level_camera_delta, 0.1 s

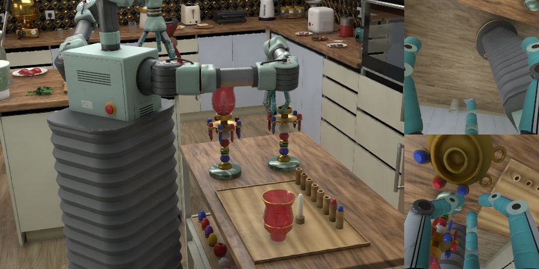R 256 626 1955, 0 100 0, 9 0 -100, 23, tips 0 -20 146, 17 10 146, -17 10 146. L -201 435 2175, 0 100 0, 83 0 -55, 142, tips 0 82 147, 71 -41 147, -71 -41 147. Base. Camera 883, -1 34 94, 100 4 0

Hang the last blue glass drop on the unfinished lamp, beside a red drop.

R518480444500506500501t500500500i501501500m500500500 L500500500500500500500 B500500500
